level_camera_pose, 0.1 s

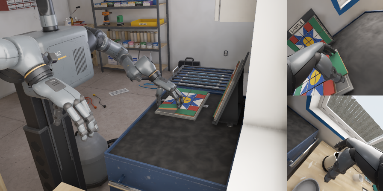R -204 325 546, 0 100 0, 90 1 -45, 96, tips 17 -13 122, 29 106 123, 6 107 125, -18 107 121. L 81 539 1042, 9 99 -10, -89 12 43, 87, tips 17 4 123, 28 -98 124, 6 -99 124, -14 -43 56. Base. Camera 597, -3 42 91, 100 7 0
R449581386500600500590501455096t500500500i500500500m500500500r500500500 L520635511509599490411512543087t500500500i500500500m500500500r500500500 B500500500

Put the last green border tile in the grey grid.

L519636516509599490411513543072t501488501i500506501m500504500
